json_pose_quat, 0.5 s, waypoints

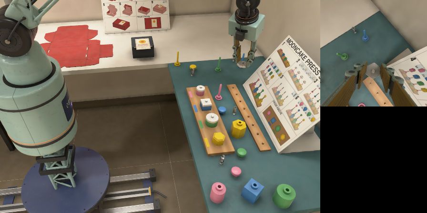R 947 72 937, 23 20 -95, 70 -72 2, 42. Base. Camera 417 -946 1627, 10 73 -67, 99 -14 0
{"arm": {"position": [0.947, 0.072, 0.937], "rotation": [0.048, -0.915, -0.374, -0.143], "gripper": 0.042}, "base": [0.000, 0.000, 0.000]}

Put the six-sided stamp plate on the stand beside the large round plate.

{"arm": {"position": [0.815, -0.073, 0.924], "rotation": [0.061, -0.888, -0.438, -0.126], "gripper": 0.033}}
